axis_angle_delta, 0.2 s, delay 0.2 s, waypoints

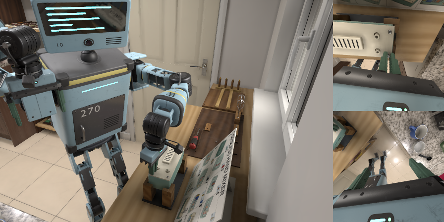R 328 -281 417, 0 0 -100, 0 -100 0, 110. L 506 -10 155, -9 -3 -100, 32 -95 0, 7. Base. Camera 990 -383 760, -64 58 -50, 66 75 2

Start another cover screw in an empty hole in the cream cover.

right position: 0.1 0.0 -0.1; rotation: -0.13 0.99 0.03 0.1
left position: 0.0 0.0 0.2; rotation: 0.22 -0.03 -0.97 0.6; gripper: 0.0
base: 0.0 0.0 0.0
